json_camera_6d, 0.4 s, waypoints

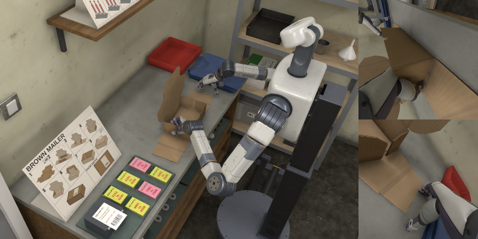R 176 -167 2101, 5 62 78, -96 -17 20, 92, tips 15 -7 125, 19 100 125, 4 100 125, -13 101 122, -28 100 105. L -35 65 1841, -77 33 54, -36 47 -80, 0, tips 17 -42 122, 20 -55 124, 4 -52 123, -12 -51 121, -28 -53 109. Base. Camera 1346, 5 -72 -69
{"right": {"position": [0.176, -0.167, 2.101], "rotation": [-0.257, 0.766, -0.589, -0.965, -0.169, 0.201], "gripper": 0.092, "thumb": [0.015, -0.007, 0.125], "index": [0.019, 0.100, 0.125], "middle": [0.004, 0.100, 0.125], "ring": [-0.013, 0.101, 0.122], "little": [-0.028, 0.100, 0.105]}, "left": {"position": [-0.035, 0.065, 1.841], "rotation": [0.519, 0.819, 0.244, -0.364, 0.471, -0.804], "gripper": 0.000, "thumb": [0.017, -0.042, 0.122], "index": [0.020, -0.055, 0.124], "middle": [0.004, -0.052, 0.123], "ring": [-0.012, -0.051, 0.121], "little": [-0.028, -0.053, 0.109]}, "base": [0.000, 0.000, 0.000]}

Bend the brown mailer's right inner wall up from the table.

{"right": {"position": [0.175, -0.167, 2.102], "rotation": [-0.223, 0.426, -0.877, -0.970, -0.189, 0.154], "gripper": 0.092, "thumb": [0.015, -0.007, 0.125], "index": [0.023, 0.101, 0.125], "middle": [0.004, 0.100, 0.125], "ring": [-0.012, 0.101, 0.122], "little": [-0.028, 0.100, 0.105]}, "left": {"position": [-0.038, 0.078, 1.849], "rotation": [0.493, 0.830, 0.261, -0.359, 0.467, -0.808], "gripper": 0.000, "thumb": [0.018, -0.062, 0.112], "index": [0.020, -0.044, 0.119], "middle": [0.005, -0.046, 0.121], "ring": [-0.013, -0.052, 0.121], "little": [-0.028, -0.053, 0.109]}, "base": [0.000, 0.001, 0.000]}
